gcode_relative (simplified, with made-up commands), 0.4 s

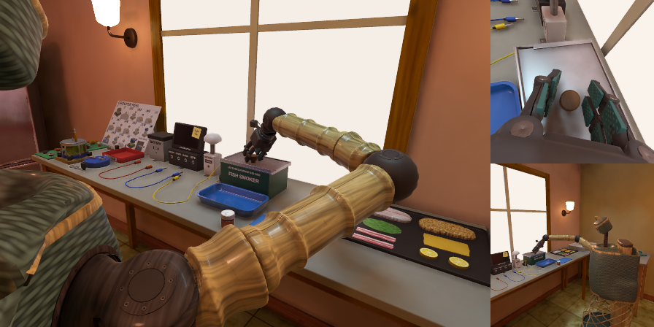R 924 -271 1000, 56 37 -74, 55 -84 -1, 47. Camera -241 -377 1335, 95 11 -31, 13 -99 3

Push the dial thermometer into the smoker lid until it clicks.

G91 G1 X0.0 Y-1.0 Z11.5 A0.0 B0.0 C-0.2 S47.1
